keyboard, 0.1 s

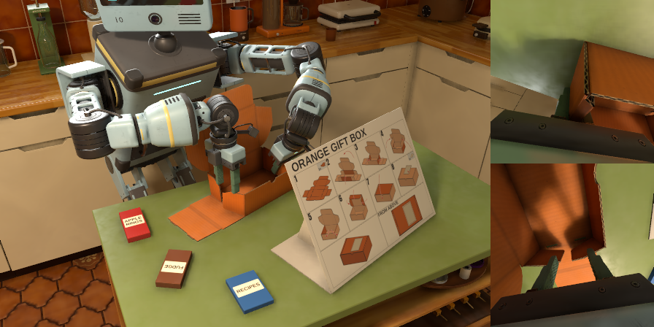R -64 681 1036, 2 100 -2, 66 -3 -75, 55. L 80 734 1196, -31 89 35, -74 0 -67, 10. Base. Camera 762, -1 51 86, 100 2 0

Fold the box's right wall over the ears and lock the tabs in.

R> r4 z2 L> d4 f8 w3 x1
